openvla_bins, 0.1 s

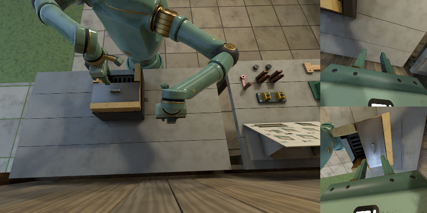R -220 -122 662, 1 34 94, 3 94 -34, 40. L 39 51 679, -1 35 94, 100 -3 2, 40. Base. Camera 1645, 0 -35 -94

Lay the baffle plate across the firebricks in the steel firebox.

done
